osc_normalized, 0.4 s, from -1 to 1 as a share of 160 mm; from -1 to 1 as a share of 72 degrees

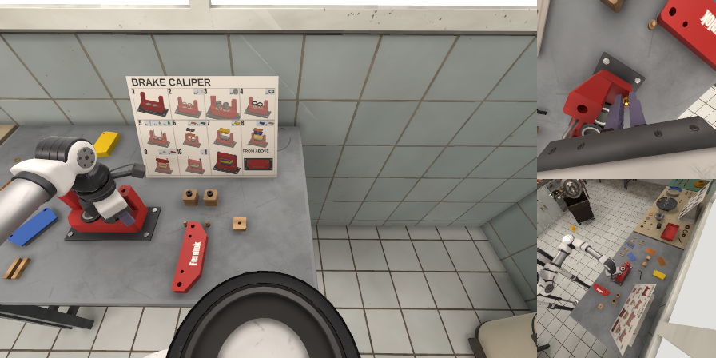R 552 334 78, 0 0 -100, -75 -66 0, 11. Base. Head -3 52. Camera 245 -4 605, 62 -3 -79, -5 -100 0

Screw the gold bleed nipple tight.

[0.000, 0.000, -0.002, 0.000, 0.000, -0.668, 1.00, 0.000, 0.000, 0.000, 0.000, 0.000]
